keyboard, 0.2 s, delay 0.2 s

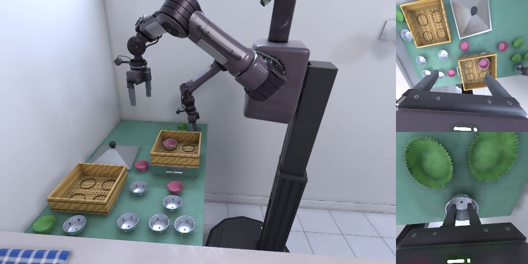R 7 684 1310, 25 97 -1, 6 -1 100, 25. L -229 320 882, 0 100 0, 32 0 95, 110. Base. Camera 715, 2 47 88, 100 -3 0

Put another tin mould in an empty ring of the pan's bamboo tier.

R> a1 f1 z16
